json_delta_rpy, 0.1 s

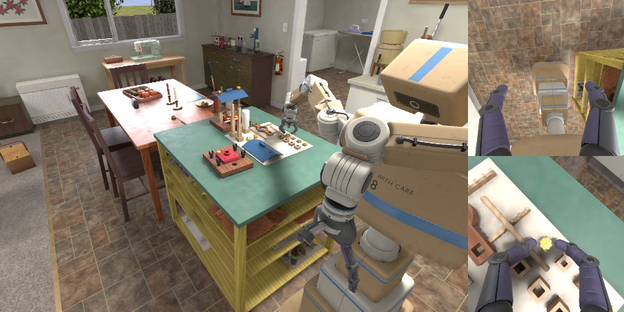R -276 -799 37, -35 -36 -87, -72 70 0, 30, tips 0 -24 146, 0 23 146. L 407 41 264, 0 0 -100, 0 -100 0, 126, tips 0 75 146, 0 -74 147. Base. Camera 764 242 768, -44 -72 -53, -85 53 -2

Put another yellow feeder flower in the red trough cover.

{"right": {"position": {"x": -0.2, "y": -0.2, "z": -1.4}, "rotation": {"roll": 0.0, "pitch": 0.0, "yaw": -0.3}, "grip": 0.18, "thumb": {"thumb_x": 0.0, "thumb_y": 1.1, "thumb_z": 0.0}}}
